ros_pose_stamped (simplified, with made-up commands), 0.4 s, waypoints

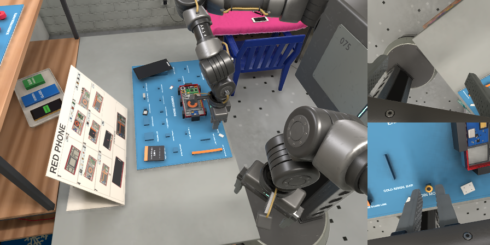R 371 -196 43, 0 0 -100, -7 -100 0, 20. L 402 189 245, 0 0 -100, 59 -81 0, 110. Base. Camera 623 349 836, -14 -58 -80, -97 23 0
right_pose: {position: {x: 0.3709, y: -0.1959, z: 0.0427}, orientation: {x: -0.999, y: 0.037, z: 0.000, w: 0.002}}
right_gripper: {position: 0.0200}
left_pose: {position: {x: 0.4015, y: 0.1893, z: 0.2448}, orientation: {x: -0.951, y: -0.308, z: -0.001, w: 0.001}}
left_gripper: {position: 0.1100}
base: {forward: 0.0000, left: 0.0000, turn_left: 0.000}

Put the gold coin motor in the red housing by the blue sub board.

right_pose: {position: {x: 0.3719, y: -0.1961, z: 0.0302}, orientation: {x: -0.999, y: 0.038, z: 0.000, w: 0.002}}
left_pose: {position: {x: 0.4016, y: 0.1894, z: 0.2447}, orientation: {x: -0.951, y: -0.308, z: -0.001, w: 0.001}}
